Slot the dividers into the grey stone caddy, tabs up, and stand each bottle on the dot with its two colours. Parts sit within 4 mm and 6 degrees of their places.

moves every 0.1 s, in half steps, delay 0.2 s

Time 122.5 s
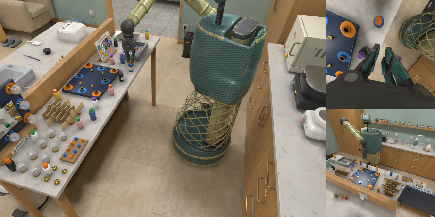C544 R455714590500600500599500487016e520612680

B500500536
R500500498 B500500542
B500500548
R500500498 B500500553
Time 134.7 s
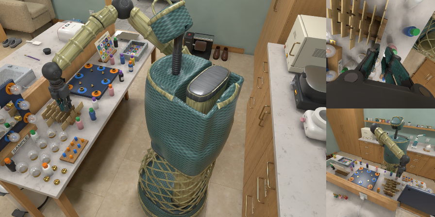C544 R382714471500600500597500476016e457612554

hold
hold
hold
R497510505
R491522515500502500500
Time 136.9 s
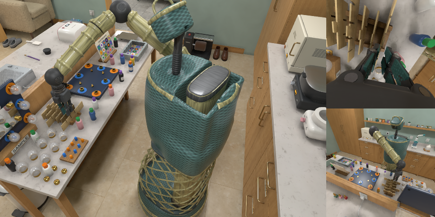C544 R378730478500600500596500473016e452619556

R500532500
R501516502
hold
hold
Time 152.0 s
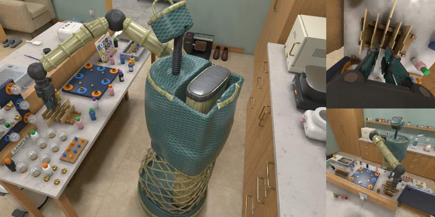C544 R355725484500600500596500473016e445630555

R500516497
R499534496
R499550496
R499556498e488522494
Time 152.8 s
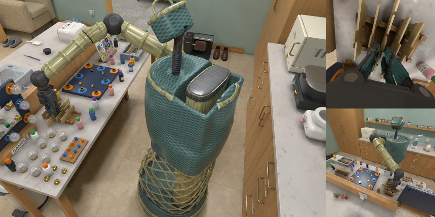C544 R355737483500600500596500473016e442635554

hold
hold
R500498500500500500484
hold
hold
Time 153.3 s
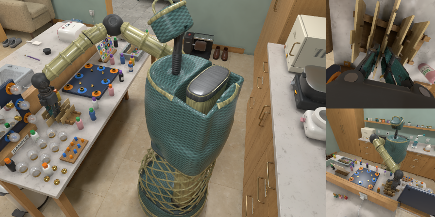C544 R355739483500600500596500473016e442636554

hold
hold
hold
R500488500
R500468500
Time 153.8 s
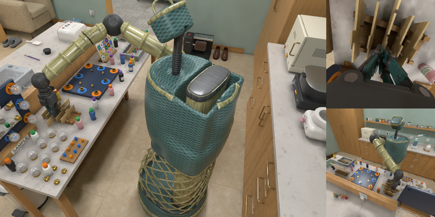C544 R355739483500600500596500473003e442636554

R503444500
R503424500
R504410505e522458503
R507406515e527454509
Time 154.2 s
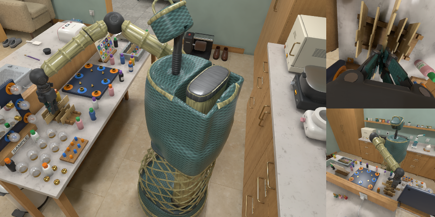C544 R355728483500600500596500473003e444631555

R517414535e535454528
R529434556e541458549
R541458577e546464565
R548482590e550472576
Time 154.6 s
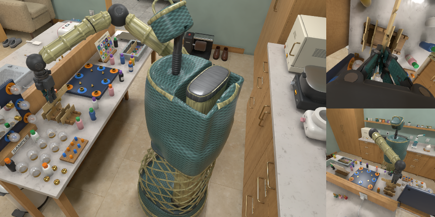C544 R359710490499600500596501473003e452621561

R551496597e552478582
R552500599e552482582
R552500599e555484579
R552500599502500499500
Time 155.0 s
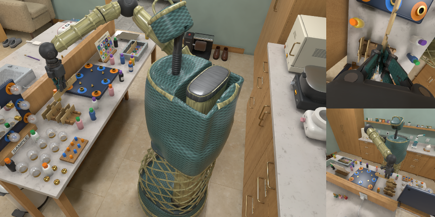C544 R369708510500600500596500473003e463616578

R552500599
R552500599
R552500599e565492566
R551500597
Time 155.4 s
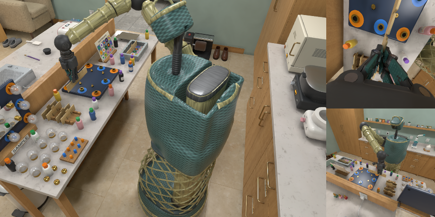C544 R381708532499600500596501473003e477614595

R551498597
R551498600502500499500
R551500600
R551500597
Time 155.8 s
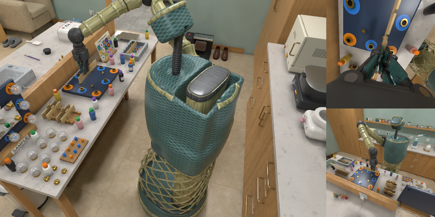C544 R392708553500600500596500473003e492613609

R553498596e571502548
R552500599
R551500597502500499500
R551500597
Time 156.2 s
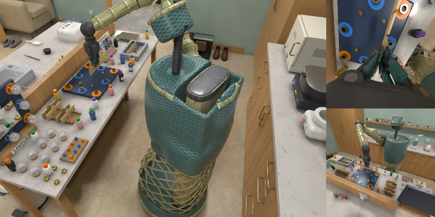C544 R403708574500600500596500473003e508615621

R551498597
R552498599
R551498597
R551500597502500499500
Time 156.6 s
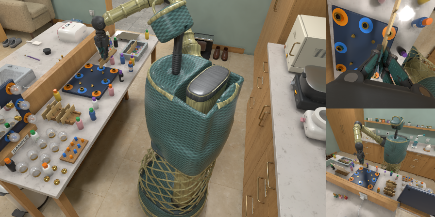C544 R414708595500600501596500473003e525619631

R551500597
R551500597
R552500599
R551500597
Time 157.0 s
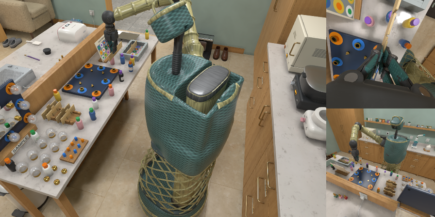C544 R426708616500600501596500473003e541624638

R551498597504500499500
R551498597
R551498597
R551500597
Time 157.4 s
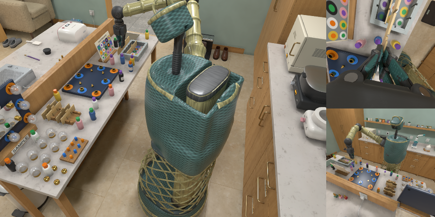C544 R437708638500600502596500474003e555630643

R549500594
R547498588
R541508577
R531524562
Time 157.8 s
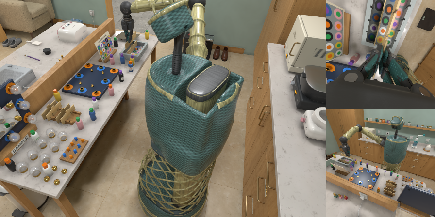C544 R448708658500600502596500473003e566636645

R521544542
R511556524
R506558511
R502548503
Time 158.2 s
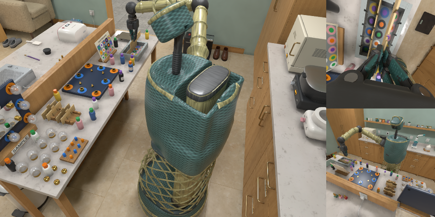C544 R453717668501600502596500473003e570641647

R499532498
R499514498
hold
R500498497
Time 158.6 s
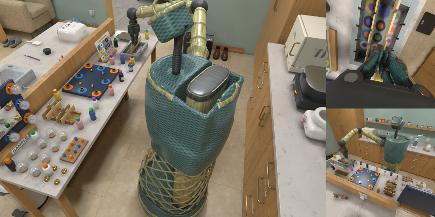C544 R453724669501600503596500473003e569644648

hold
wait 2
R499498496
hold
hold
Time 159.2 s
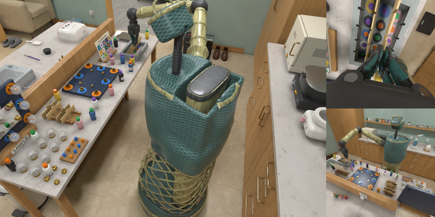C544 R453724669501600503596500473003e570644648

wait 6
R499504498
R500510497502502499500
R500516497
R500518497
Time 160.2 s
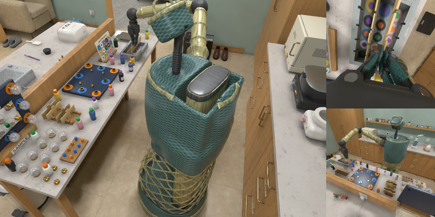C544 R453725669501600503596500473003e569644648

R500514497
R499508496
R499508496
R498510497
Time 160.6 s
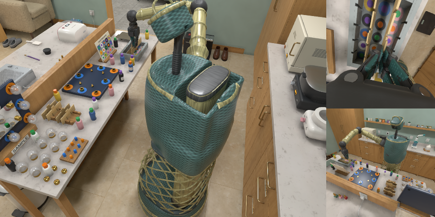C544 R453728668501600503596500473003e569645648

R499508498
R500504500
hold
hold
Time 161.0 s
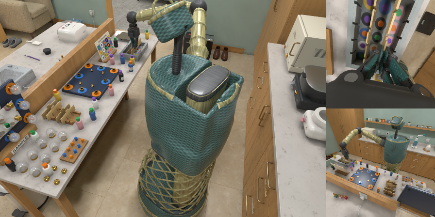C544 R453730668501600503596500473003e568645649

hold
R500510500496500501500
R501520502494500502500
R501528502
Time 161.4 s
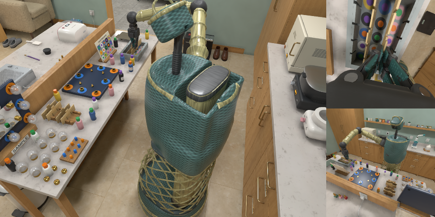C544 R453731668501600502596500473003e568646649

R500528500498500501500
R499522498
R499512498
hold
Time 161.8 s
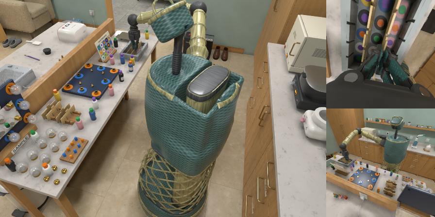C544 R453737669500600500596500473003e568648650

hold
R500502500500500500510
hold
hold
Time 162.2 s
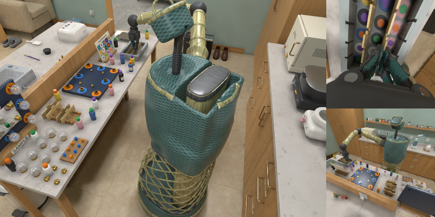C544 R453737669500600500596500473008e568649650

R500498497
R500486497
R499464498
R499440498
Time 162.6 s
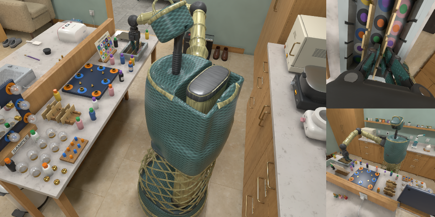C544 R453737669500600500596500473016e569648650

R500424497
R498422491
R491432482
R481454464
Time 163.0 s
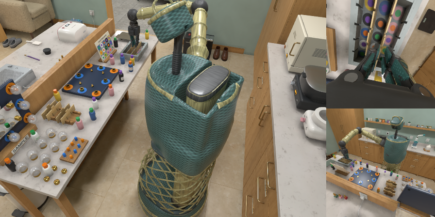C544 R453722668499600500596500473016e570644648

R473480440
R466496418
R459498403
R455498395
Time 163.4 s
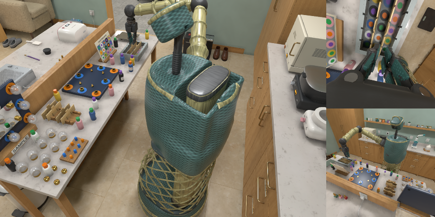C544 R448717656500600500596500473016e567639646

R451498393
R451500393
R451500393
R453500392
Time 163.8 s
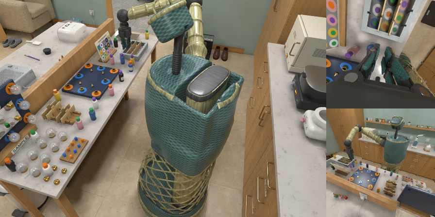C544 R438716634500600501596500473016e555632644

R453500392
R453500392
R453500392
R453500395
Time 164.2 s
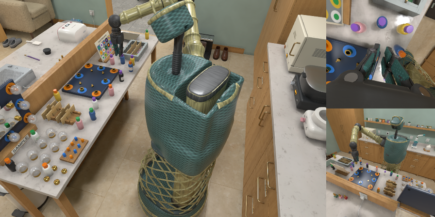C544 R428716611500600501596500473016e540626639

R453498395
R454498394
R454500394
R454500394
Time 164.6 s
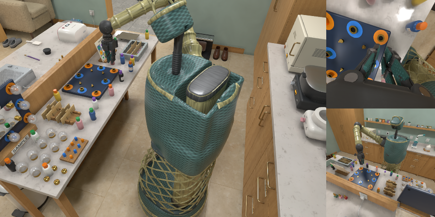C544 R418716588500600501596500473016e524620632

R451500393497498500500e419480449
R453500395
R454498394
R454498394
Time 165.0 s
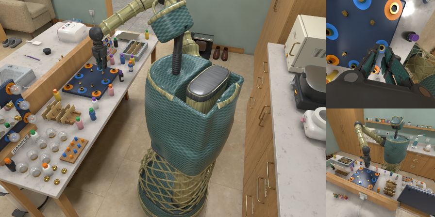C544 R408716565501600500597499474016e506616621

R454500394
R453500395
R453500395
R454500394e429494426
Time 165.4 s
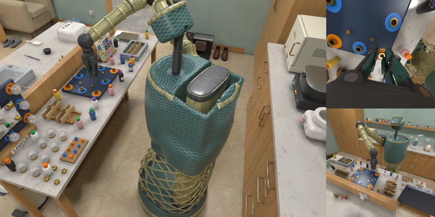C544 R398716543501600500597499474016e489614608

R454500394
R454498394
R454500394
R455500395
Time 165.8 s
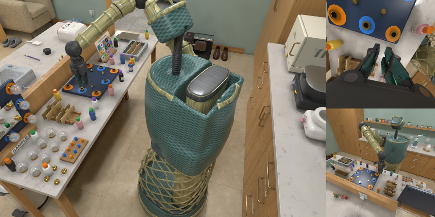C544 R388716520501600500597499474016e474614592

R454500396e442508416
R455500398
R458500401
R463508414
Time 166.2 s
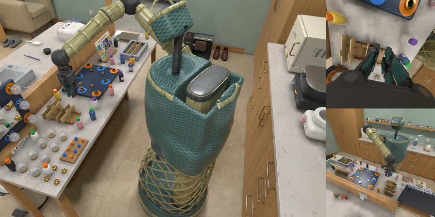C544 R378716497501600500597499474016e461616574

R471524434
R480536455
R487538474e479516473
R494530489
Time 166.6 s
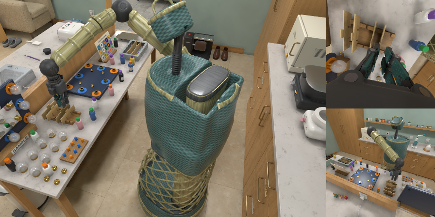C544 R372721482501600500597499474016e452622562

R500516497
R501506502
hold
hold
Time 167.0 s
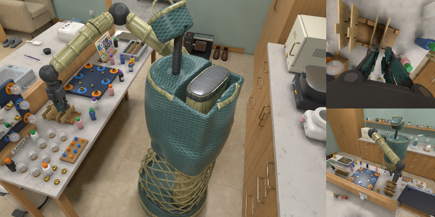C544 R371725481500600500597500474016e450623560

hold
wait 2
R500500503
hold
hold
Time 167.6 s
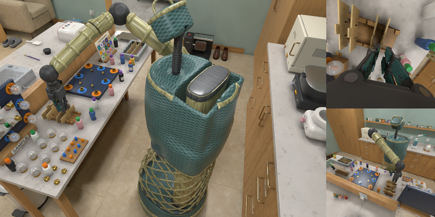C544 R371725481500600500597500474016e450623560

hold
R500516500
R500532503502502499500
R500548503
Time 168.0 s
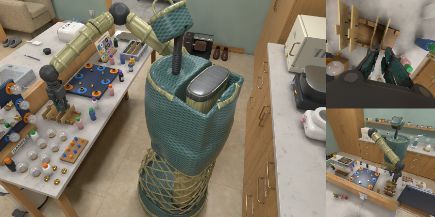C544 R371726481500600500597500474016e450623560

R500552500
R502546499
R500534500
R500516500
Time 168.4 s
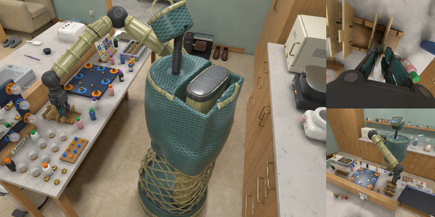C544 R371737481501600500596499473016e447628560

Re502494493
hold
hold
R500500500501500502484
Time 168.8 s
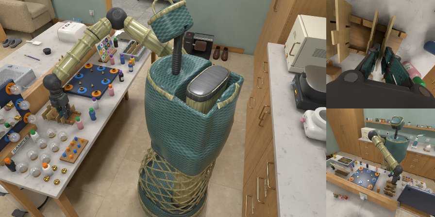C544 R371739481501600500596499473016e447629559

hold
hold
hold
R500496500
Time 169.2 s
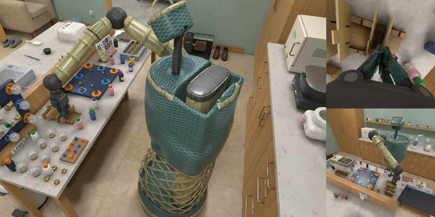C544 R371739481500600501596500473003e447628558

R500480500
R500458500
R500432500
R501414502
R506408511499502498500
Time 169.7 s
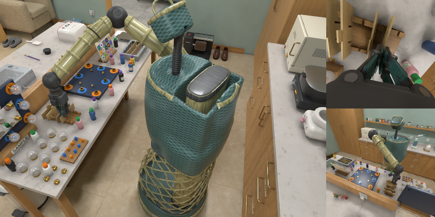C544 R371733481500600501596500473003e449625559

R511410527499506498500e537456521
R518426552500510500500
R528444575500516500500
R536472597500520497500
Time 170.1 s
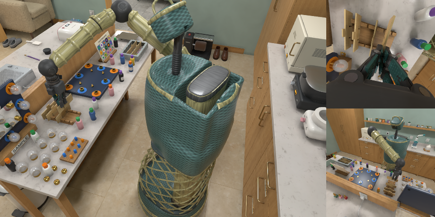C544 R372714486500600500595500470003e457616565

R538490610500522497500e557474572
R541500613502524499500e560474570
R542500612502526499500e562478568
R542500612502524499500e563484567
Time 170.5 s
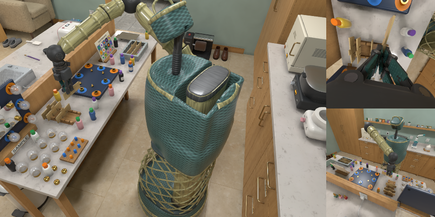C544 R380708507500600500590500456003e470609580

R541500613500524497500e564486564
R541500613500524497500e567488562
R541500613502524499500
R542500612502524499500
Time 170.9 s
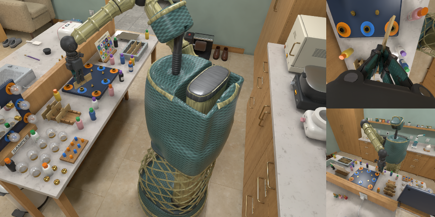C544 R389708531501600500580499441003e484606595

R541498613502524499500
R541498613502524499500
R541498613502524499500e566496545
R542500612502524499500e565496540
